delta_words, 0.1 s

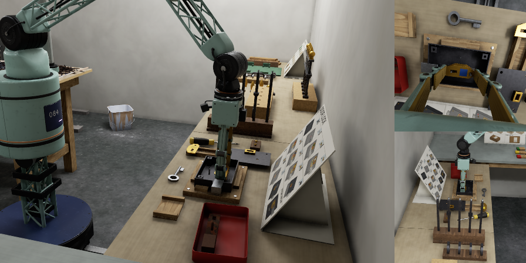R 111 542 1112, 0 100 0, 24 0 97, 90. Base. Camera 1362, 1 35 93, 100 -4 0

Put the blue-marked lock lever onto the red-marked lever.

R down 1 tipaway 0 open 13 B500500500
